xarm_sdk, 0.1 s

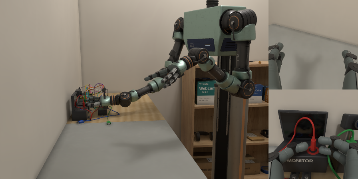R 698 -321 882, 94 -34 -6, -33 -94 9, 20, tips 0 -19 130, 12 18 130, -12 18 131. L 532 236 1070, 91 0 -41, 0 -100 0, 126, tips 0 75 145, 12 -74 147, -12 -74 147. Base. Camera 1072 1213 1228, -40 -90 -17, -91 41 -1
right.set_servo_cartesian([697.8, -320.8, 881.6, 122.9, -83.8, 37.4])
right.set_gripper_position(133)
right.move_thumb(0.0, -18.9, 129.7)
right.move_index(11.5, 17.6, 130.5)
right.move_middle(-11.5, 18.5, 130.5)
left.set_servo_cartesian([532.2, 235.8, 1070.5, 179.6, -65.6, 0.4])
left.set_gripper_position(850)
left.move_thumb(0.0, 75.1, 145.5)
left.move_index(11.5, -74.1, 146.5)
left.move_middle(-11.5, -74.1, 146.5)
base.move(0.0, 0.0, 0.0)

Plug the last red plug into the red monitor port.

right.set_servo_cartesian([668.6, -310.4, 889.8, 121.5, -83.9, 38.7])
right.set_gripper_position(126)
right.move_thumb(0.0, -18.2, 129.7)
right.move_index(11.5, 17.3, 130.4)
right.move_middle(-11.5, 18.2, 130.5)
left.set_servo_cartesian([531.9, 235.7, 1070.6, 179.6, -65.6, 0.5])
base.move(-0.1, 0.0, 0.0)
